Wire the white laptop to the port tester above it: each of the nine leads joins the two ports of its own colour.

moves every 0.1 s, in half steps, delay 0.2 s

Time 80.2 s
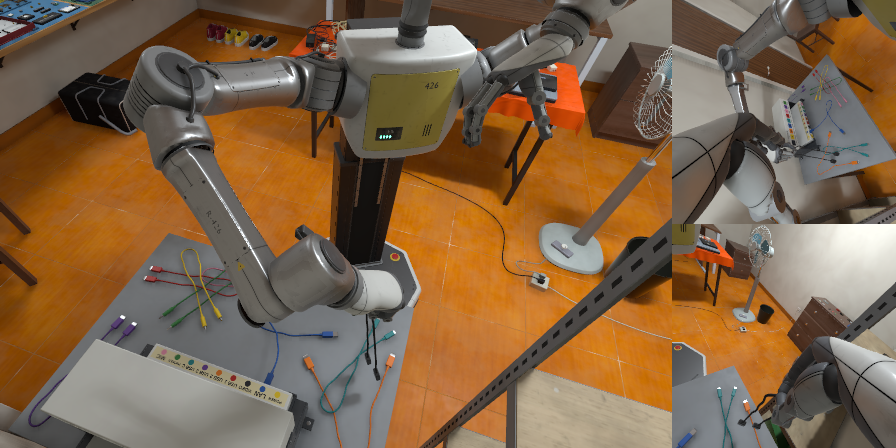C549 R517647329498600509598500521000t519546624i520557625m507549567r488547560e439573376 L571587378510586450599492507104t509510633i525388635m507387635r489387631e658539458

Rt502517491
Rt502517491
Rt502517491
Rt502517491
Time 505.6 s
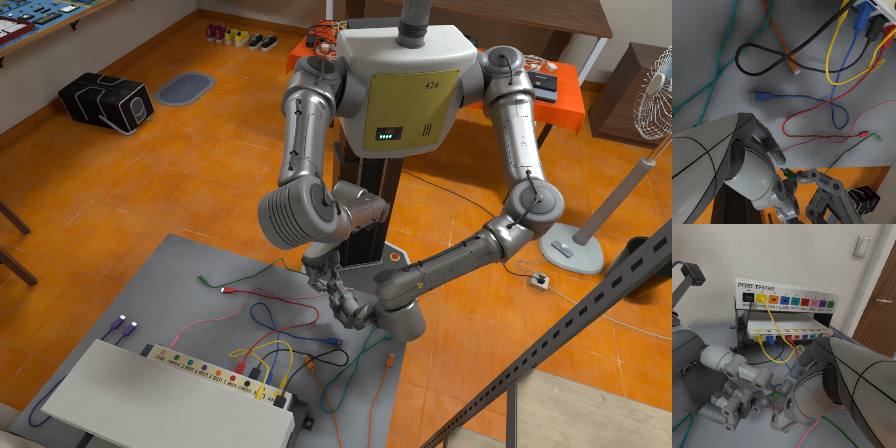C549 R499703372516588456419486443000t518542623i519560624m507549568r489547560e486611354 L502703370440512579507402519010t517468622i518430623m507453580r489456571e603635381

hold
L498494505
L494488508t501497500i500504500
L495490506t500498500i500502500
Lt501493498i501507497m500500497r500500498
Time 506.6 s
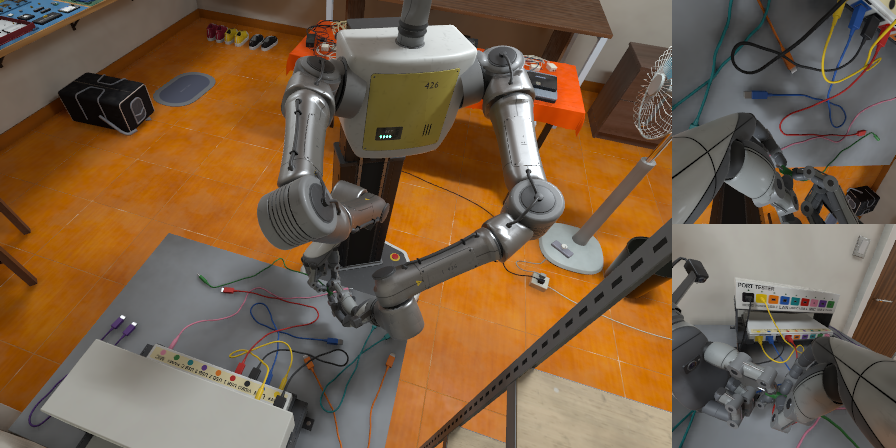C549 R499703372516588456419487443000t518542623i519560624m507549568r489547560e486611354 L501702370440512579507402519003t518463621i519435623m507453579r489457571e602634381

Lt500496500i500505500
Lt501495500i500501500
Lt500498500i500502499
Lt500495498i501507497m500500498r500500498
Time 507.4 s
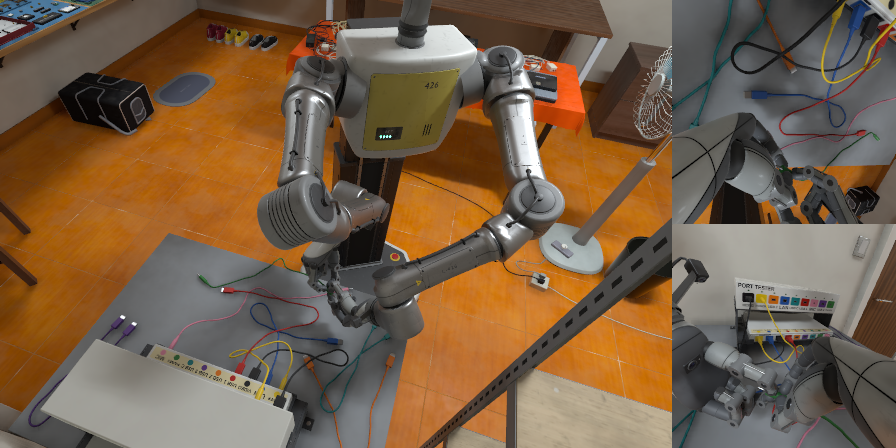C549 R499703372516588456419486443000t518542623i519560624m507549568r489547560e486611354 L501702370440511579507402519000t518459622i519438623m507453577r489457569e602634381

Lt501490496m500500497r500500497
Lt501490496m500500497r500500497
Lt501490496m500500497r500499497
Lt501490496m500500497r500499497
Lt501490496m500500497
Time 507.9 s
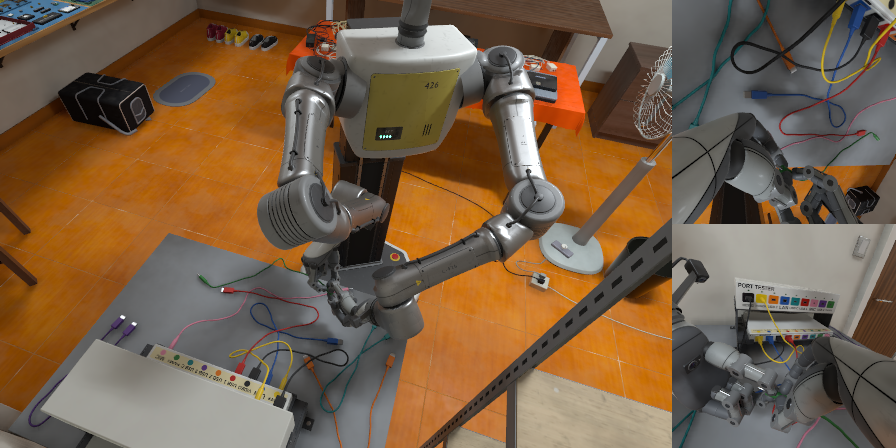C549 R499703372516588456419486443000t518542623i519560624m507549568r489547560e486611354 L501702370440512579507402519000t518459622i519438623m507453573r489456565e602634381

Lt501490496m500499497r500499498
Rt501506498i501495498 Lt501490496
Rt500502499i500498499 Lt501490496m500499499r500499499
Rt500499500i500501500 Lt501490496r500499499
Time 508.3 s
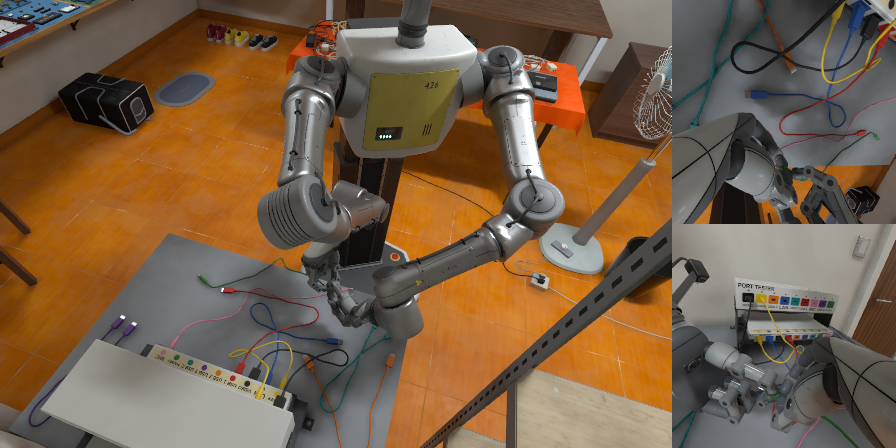C549 R499703372516588456419486443000t518542623i519560624m507549568r489547560e486611354 L501702371440512579507402519000t518459622i519438623m507452569r489455561e602634381

Lt500490496
Rt500499500i500501500 Lt500490496
Rt500499500i500501500 Lt500490496
Rt499497500i499503500 Lt500490496
Rt499492500i499507500m500499504r500498503 Lt500490496
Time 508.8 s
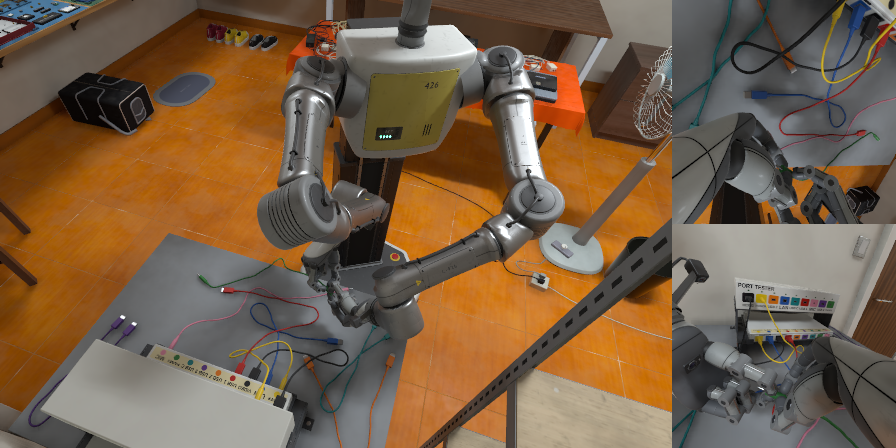C549 R499703372516588456419486443000t518540623i519561624m507549568r489547560e486611354 L501702370440512579507402519000t518459622i519438623m507452568r489454560e602634381

Rt499493499i499508499m500499506r500498505 Lt500490496
Ri499504500m500500506r500499506 Lt500490497
Ri500501500m500500506r500499506 Lt500490497
Rm500500506r500499505 Lt500490496
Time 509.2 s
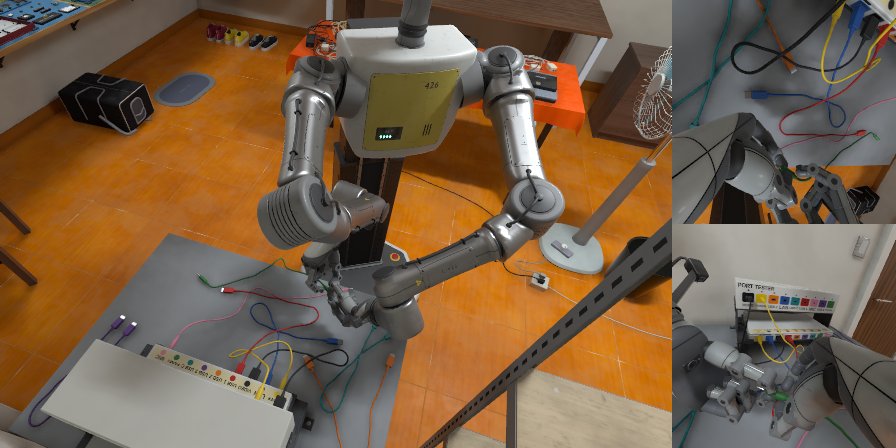C549 R499703372516588456419487443008t517534623i518568624m507548572r489545563e486611354 L501702370440512579507402519000t518459622i519438623m507452568r489454560e602634381

Rm500500502r500499504 Lt500490496
Rm500500502r500499503 Lt500490496
Rm500500502 L501498503502500501500t500490496
R503502503500506500500 L501500503509500509500t500490496
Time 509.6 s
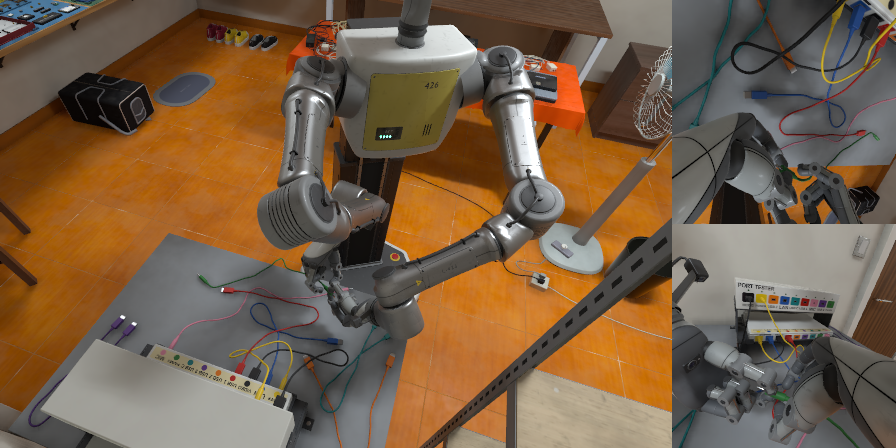C549 R499703372516588456419487443010t517532622i518569624m507548578r489544570e486611354 L501702370440512579507402519000t518458622i519438623m507452568r489454560e602634381

R503504503500510500500m500500501 L503502503518500515500t500490496
R502502501500508500500 L503504503515500511500t500490497
R502500501 L503500503506500505500t500490497
Lt500490496
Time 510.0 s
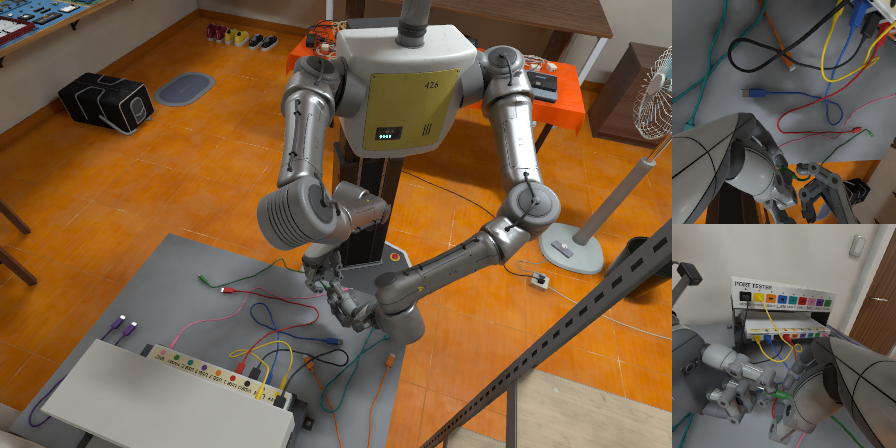C549 R499703373515588456417487446010t517532622i518569624m507547580r489543571e486612354 L501702370440504580512402513000t518458622i519438623m507452568r489454560e602639382

Lt500490496
Rt500501500i500498500 Lt500490496
R499500502t501504500i501495500 L502498501t500490496
R497502501500498500500 Lt500490496
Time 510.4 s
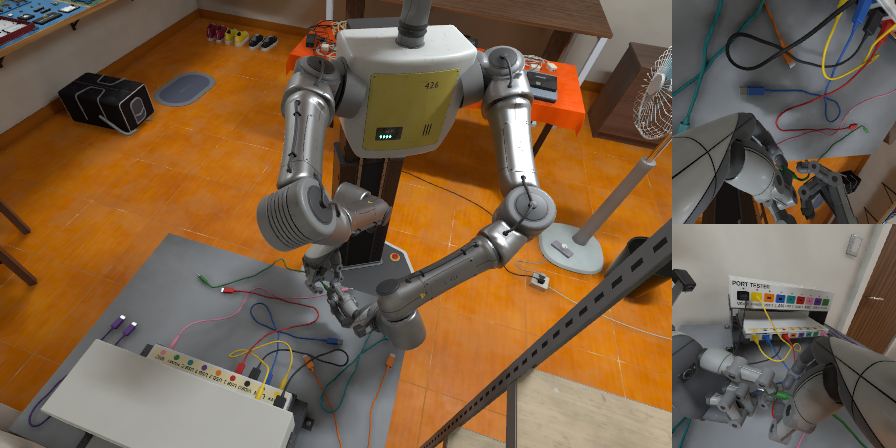C549 R499704372514588455416487447010t517532622i518569624m507547580r489543571e485612354 L501702371440500580514402510000t518458622i519438623m507452568r489454560e602640383

Rt500504500i500495500 Lt500490496
Rt501504500i500495500 Lt500490496
Rt501504500i500495500 Lt500490497
Rt501504500i501495500 Lt500490497
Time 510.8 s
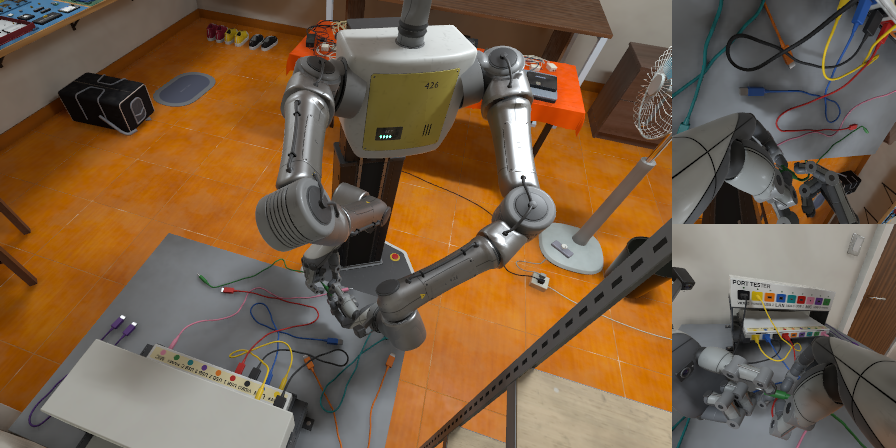C549 R499704372514588456417487447002t517537622i519564624m507547580r489543571e485612354 L501702370440500580514402510000t518458622i519438623m507452568r489454560e602640383

Rt500502499i500497498 Lt500490496
Rt501507497i502492495m500500498r500500498 Lt500490496
Rt501513495i502487492m500500496r500500497 Lt500490496
Rt501515494i503486492r500500497 Lt500490496
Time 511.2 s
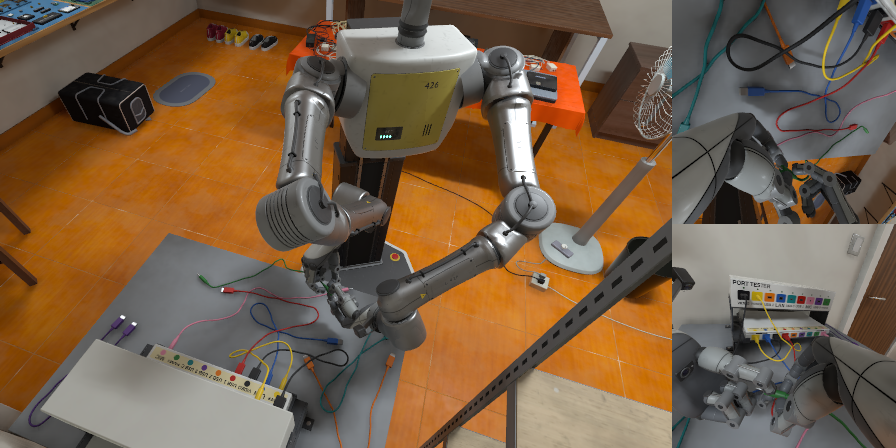C549 R499704372514588456417487447000t518539622i519561624m507547580r489543571e485612354 L501702370440500580514402510000t518458622i519438623m507452568r489454560e602640383

Rt501510496i502490495 Lt500490496
Rt500503499i500496498m500500501r500500501 Lt500490497
Rt500499500i499500500m500500502r500500502 Lt500490497
Rt500499500i500501500m500500502 Lt500490496
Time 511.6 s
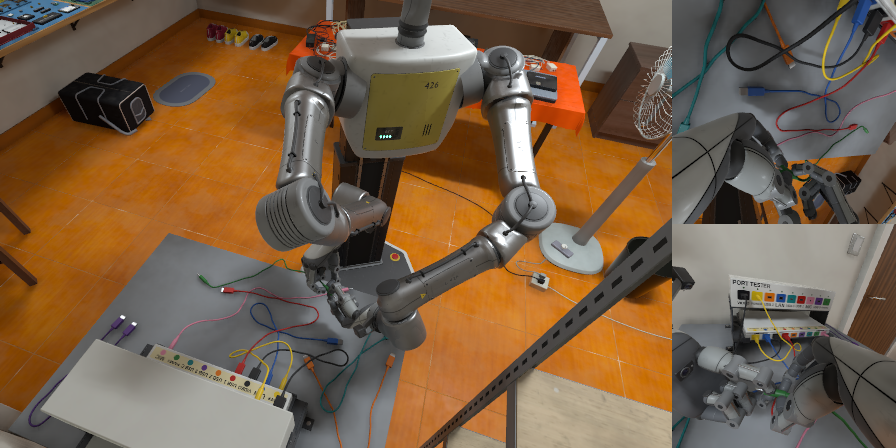C549 R499704372514588456417487447000t518540621i520561623m507547576r489543568e485612354 L501702370440500580514402510000t518458622i519438623m507452568r489454560e602640383

Rt500499500i500501500 Lt500490496
Rt500499500 Lt500490496
Rt499497500i499502500 Lt500490496
Ri500502499 Lt500490496
Rt500499500 Lt500490497
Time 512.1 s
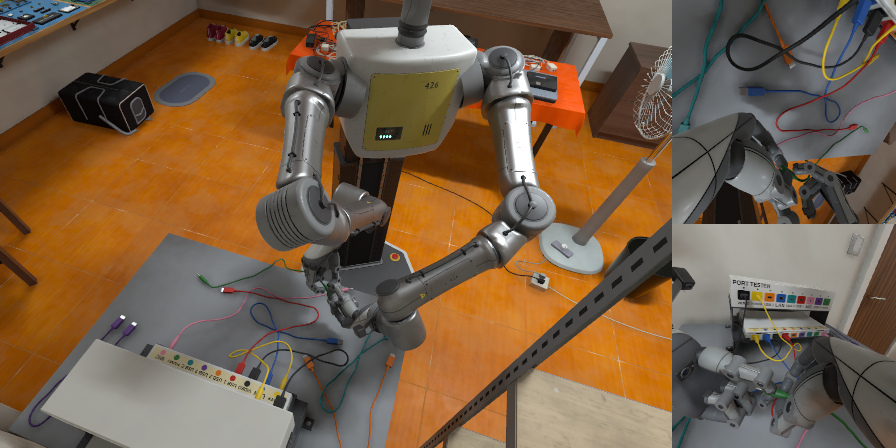C549 R499704372514588456417487447001t518538622i519563624m507547578r489543570e485612354 L501702370440500580514402510000t518458622i519438623m507452568r489454560e602640383

Ri500502500m500500501r500500501 Lt500490497
Ri499502501m500500502 Lt500490496
R503496503t500500501 Lt500490496
R505494504 Lt500490496
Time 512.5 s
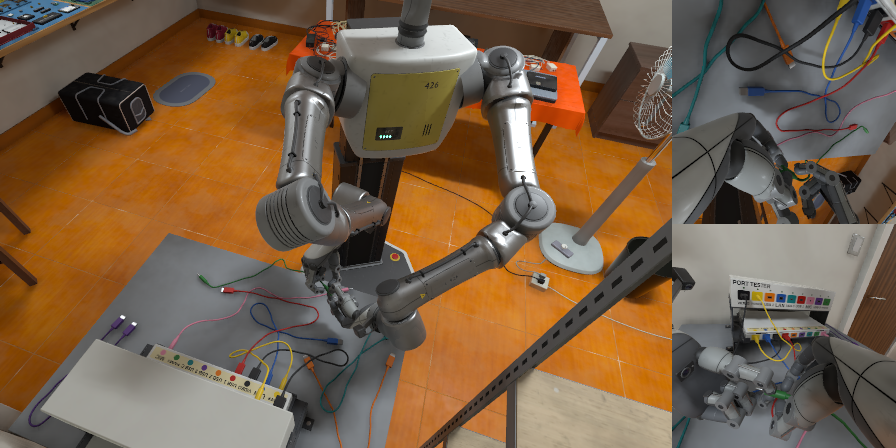C549 R499704372514588456417487446004t517536622i519565623m507547578r489543570e485612354 L501702370440500580514402510000t518458622i519438623m507452568r489454560e602640383

R505494504t500499500 Lt500490496
Lt500490496
Lt500490496
Lt500490497
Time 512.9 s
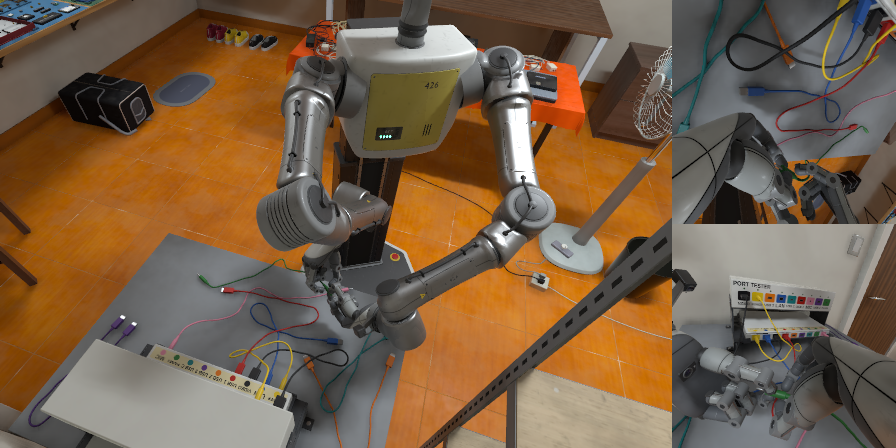C549 R499704372514588456417487446005t517536622i518566624m507547580r489543571e485612354 L501702370440500580514402510000t518458622i519438623m507452568r489454560e602640383

Rt500501500i500498500 Lt500490497
Rt501504500i501495500 Lt500490496
Lt500490496
Rt501504500i501495500 Lt500490496
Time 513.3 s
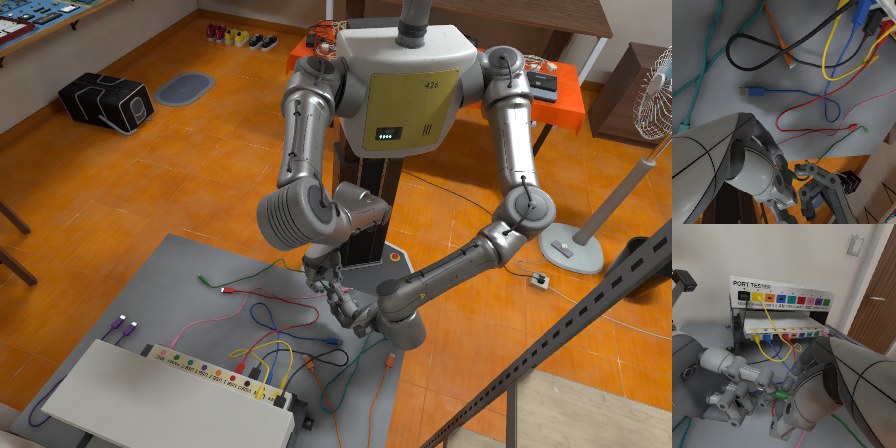C549 R499704372514588456417487446004t517535622i518565624m507547580r489543571e485612354 L501702370440500580514402510000t518458622i519438623m507452568r489454560e602640383

Rt501504500i500500499 Lt500490496
Rt500501500i500499499 Lt500490496
Rt500505498i501493496m500500499r500500499 Lt500490496
Rt501510496i502486494m500500496r500500497 Lt500490497
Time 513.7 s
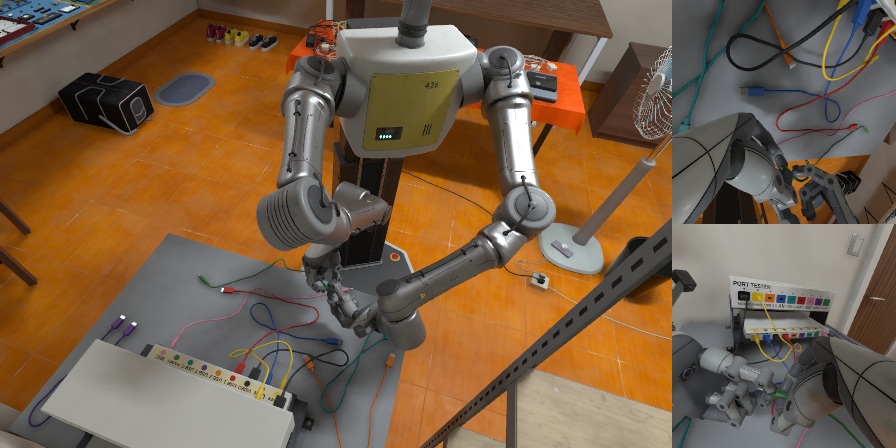C549 R499704372514588456417487447000t518540622i519563624m507547580r489543571e485612354 L501702370440500580514402510000t518458622i519438623m507452568r489454560e602640383

Rt501514494i503484492 Lt500490497
Rt501514494m500500497r500500497 Lt500490496
Rt501514495i501485492m500500497r500500497 Lt500490496
Rt501513495m500500497r500500497 Lt500490496
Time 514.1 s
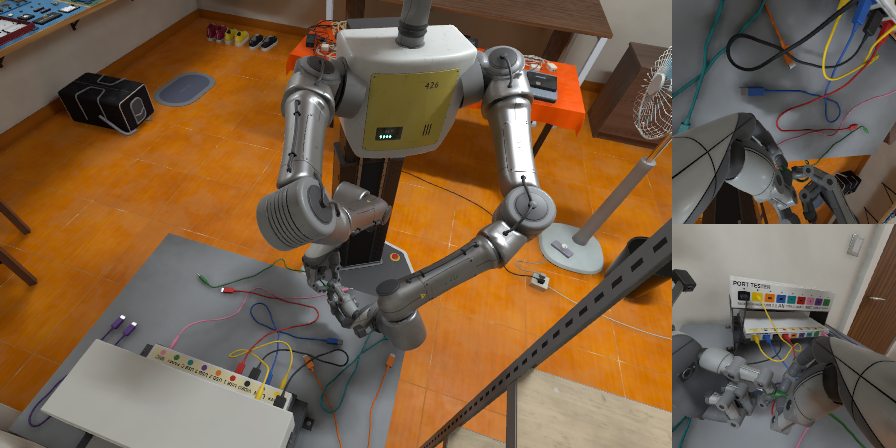C549 R499704372514588456416487447000t518541621i523560624m507547576r489543568e485612354 L501702370440500580514402510000t518459622i519438623m507452568r489454560e602640383

Rt501513495m500500497r500500497 Lt500490497i502510496
Rt501513495m500500497r500501497 Lt500490497
R504498502 Lt500490496
Rt502513494m500500497r500501498 Lt500490496
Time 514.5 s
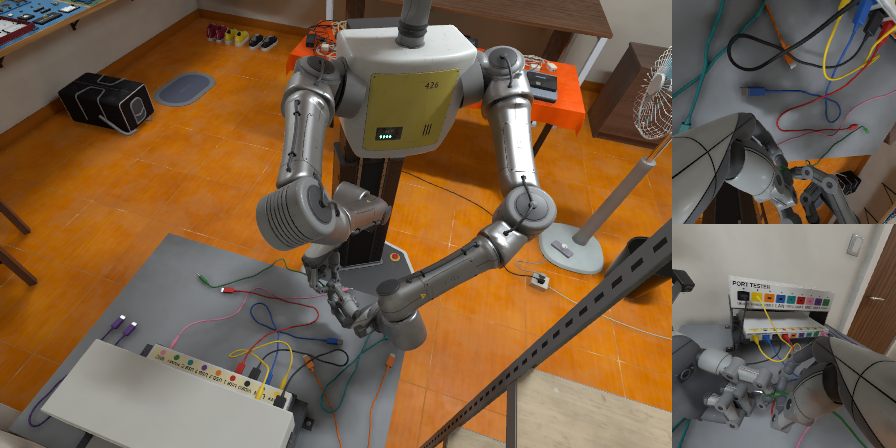C549 R499703372514588456416487447000t518542622i526560623m507547573r489544564e485612354 L501702370440500580514401510000t518458622i519438624m507452568r489454560e602640383

R504498502500500500500 Lt500490496
Rt502510496r500501499 Lt500490496
Rt500503499i498496498m500500501r500500501 Lt500490496
Rt500499500i500501500m500500502 Lt500490496
Lt500490497i502511495
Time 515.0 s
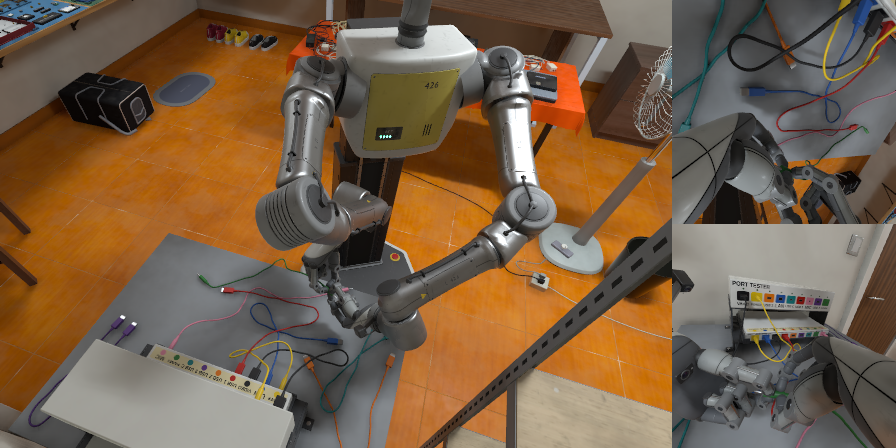C549 R499703372514589456416487447000t518542622i526560623m507547569r489545562e485611354 L501702370440500580514401510000t518458622i519438624m507452568r489454560e602640383

Ri501501500 Lt500490497
Rt500499500 Lt500490497
Rt499497500i499503500m500500503r500499502 Lt500490496
Rt499492500i497507500m500500505r500499505 Lt500490496
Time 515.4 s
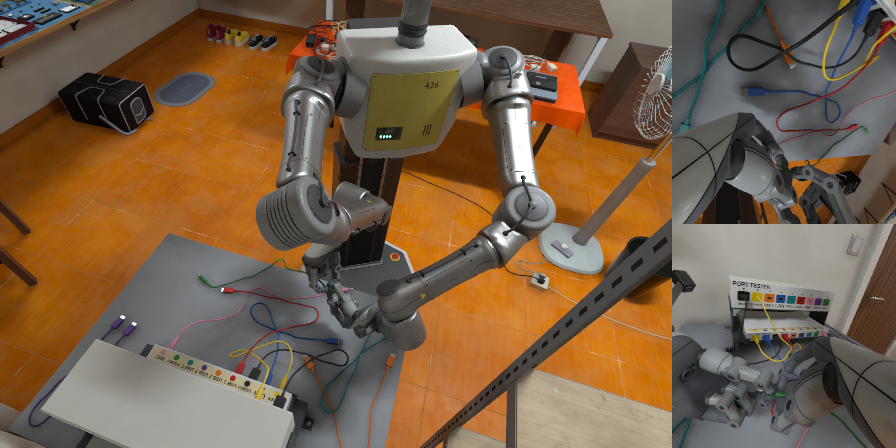C549 R499703372514589456416487447000t518540622i526562624m507547571r489545563e485611354 L501702370440500580514402510000t518458622i520438624m507452568r489454560e602640383

Ri493509500m500500506r500499506 Lt500490496
Ri494505500m500500505r500500505 Lt500490497
Rt500499500i497501500m500500504r500500503 Lt500490497
R501500503i498499500r500500502 Lt500490496
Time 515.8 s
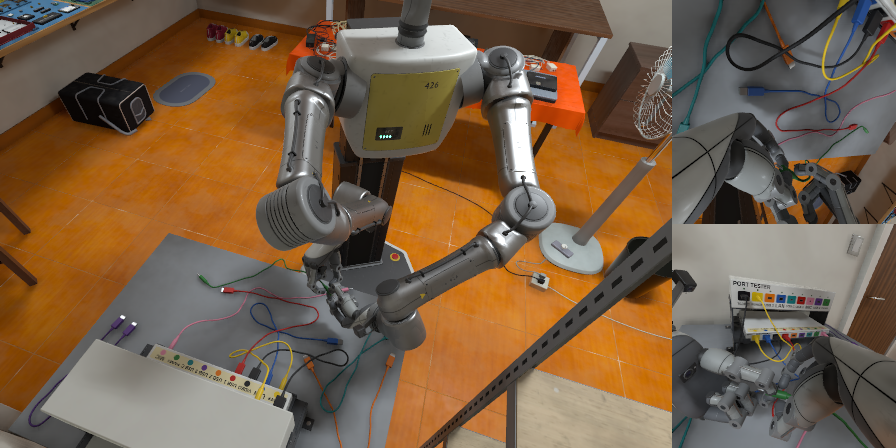C549 R499703372514588456416487447008t517534622i523568624m507547576r489544567e485611354 L501702370440500580514402510000t518458622i520438624m507452568r489454560e602640383

Lt500490496
R499500502 Lt500490496
Lt500490496
Lt500490496
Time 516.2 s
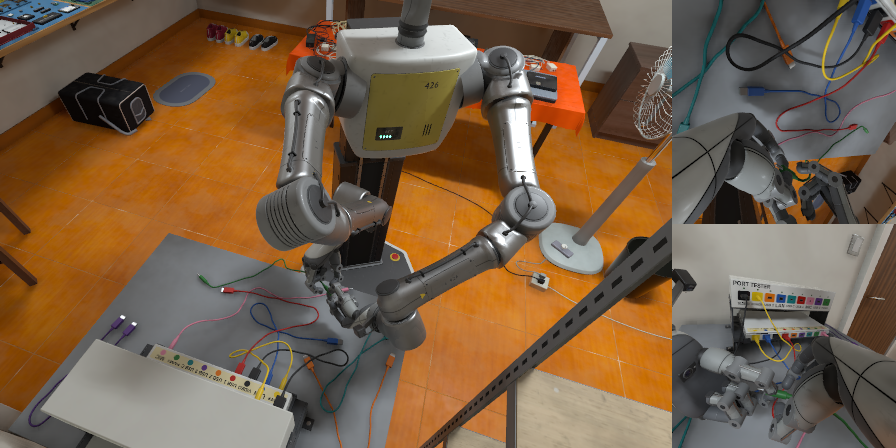C549 R499704372514589456416487447009t517533622i518569624m507547580r489543571e485612354 L501702370440500580514402510000t518458622i520438624m507452568r489454560e602640383

Lt500490496
Rt500501500i500498500 Lt500490496
R504498502503498503500t501505500i501495500 Lt500490496
R502496501505496504500 Lt500490496
R502496501t501505500i501495500 Lt500490496
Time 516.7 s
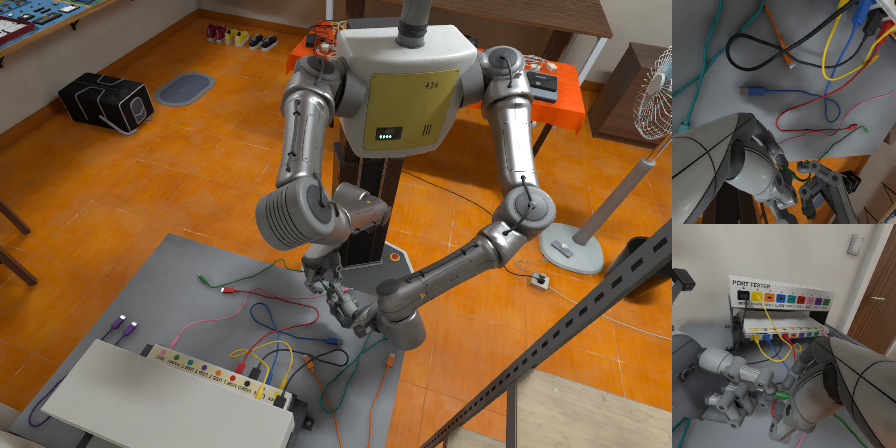C549 R499704372514589456416487447008t517533622i518568624m507547580r489544571e485612354 L501702370440500580514402510000t518458622i520438624m507452568r489454560e602640383

Rt501505500i500495500 Lt500490496
Rt501505500i500495500 Lt501490496
Rt500501500i500499500 Lt501490497
Rt500504498i501495497m500500499r500500499 Lt501491497
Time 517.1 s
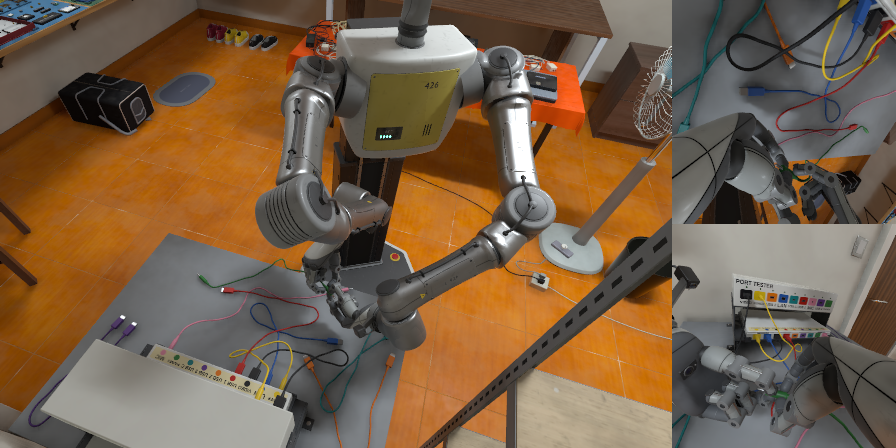C549 R499704372514590458418487445000t518539622i519563624m507547580r489544571e485610354 L501702370440500580514402510000t518458622i520438624m507452568r489454560e602640383

Rt501508497i502491495m500500496r500500497 Lt501490496
Rt501511496i502489494
Rt501511496m500500497r500500497
Rt501513495i502488494m500500497r500500497 Lt501493497i501508496
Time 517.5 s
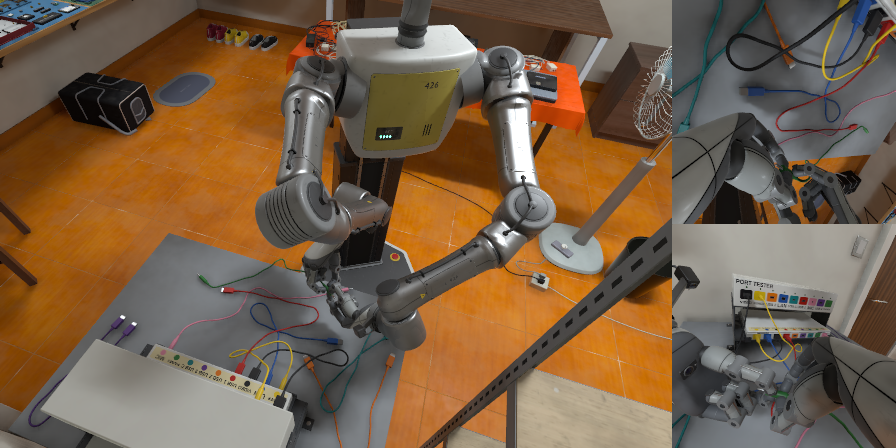C549 R499704372514590458418487445000t518540622i519561623m507547577r489544569e485610354 L501702370440500580514402510000t518458622i520438624m507452568r489454560e602640383

Rt501513495i502487493m500500497r500500497 Lt500498499i500503499
Rt501513495i502486493m500500497r500500497 Lt500501500i500499500
Rt501513495m500500497r500501497
Rt501514494m500500497r500501497 Li500499500
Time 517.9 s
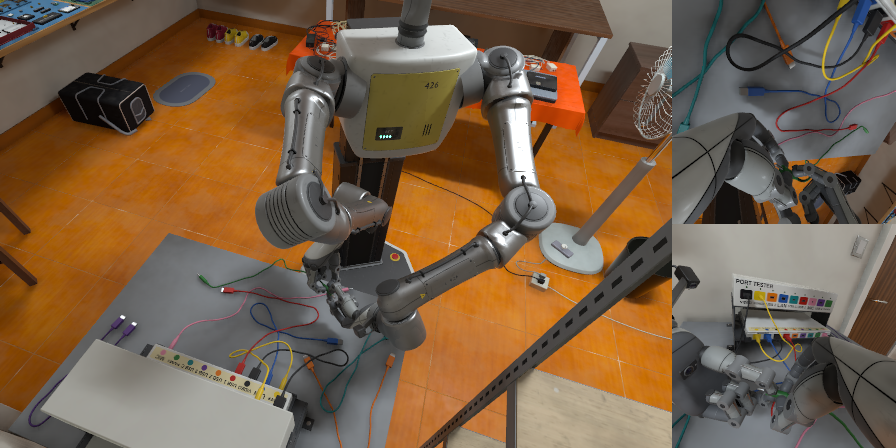C549 R499704372514590458418487445000t518541622i519561623m507547573r489544565e485610354 L501702370440500580514402510000t518459622i520438624m507452568r489454560e602640383

Rt501514495m500500497 Lt500501500
Rt501514495m500501497r500501498 Lt500503500i500497500
Rt501514495 Lt499508500i499493499m500501504r500501503
Rt501514494r499501499 Lt498510500i498491499m500501506r500502506
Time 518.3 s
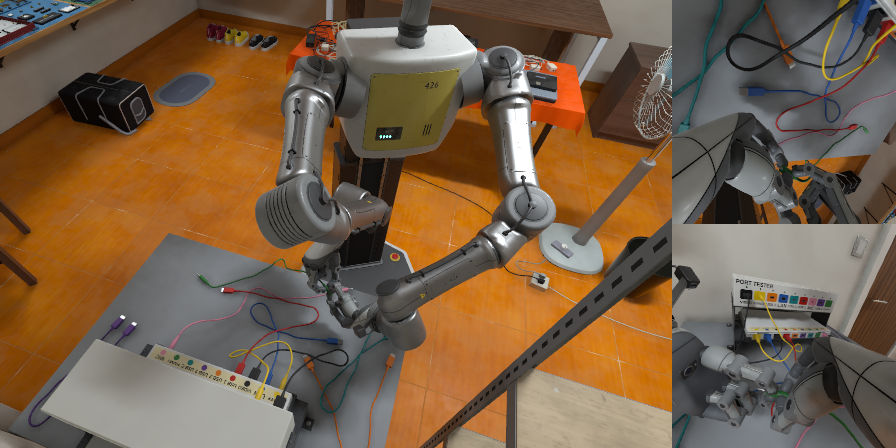C549 R499704372514590458418487445000t518541622i519561623m507547569r489545562e485610354 L501702370440500580514402510001t518461622i520436624m507452568r489454560e602640383

Rt501513494r499501499 Lt498509500m500500506r500503507
Rt501513495 Lm500500507r500501506
Rt501513495 Lm500500506r500500505
Rt501513495
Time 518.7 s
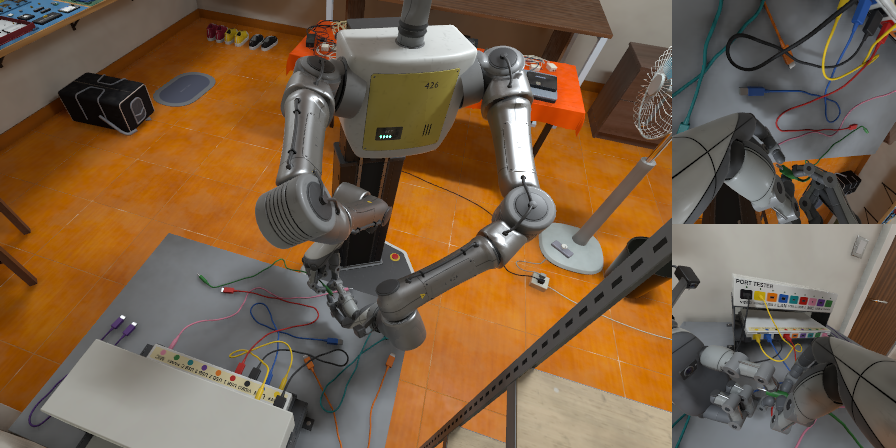C549 R499704372514590458418487445000t518541622i519561623m507548568r489546560e485610354 L501702370440500580514402510015t516471622i518427623m507453575r489457567e602640383

Rt501513495 Lr500500502
Rt501513495
Rt501513495 L506498496
Rt501513495 L512498488
Rt501513495 L521498479m500500501
